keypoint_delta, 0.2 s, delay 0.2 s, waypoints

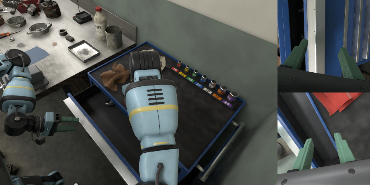R 6 479 331, -5 99 9, 88 0 47, 41. L -287 655 340, 79 55 29, -51 84 -19, 60. Base. Camera 761, 1 78 63, 100 -1 0

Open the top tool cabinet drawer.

R501501500499499499499499499 L508479492478516491492527497 B499500500
